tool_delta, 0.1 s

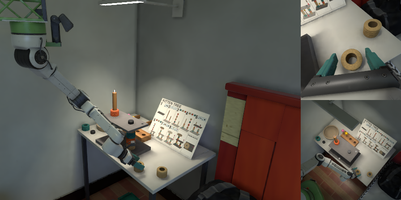R -36 774 1140, 72 64 27, 36 -1 -93, 82. Base. Camera 1541, 1 31 95, 100 -4 0

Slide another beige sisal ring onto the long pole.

R494500511500500500473 B500500500
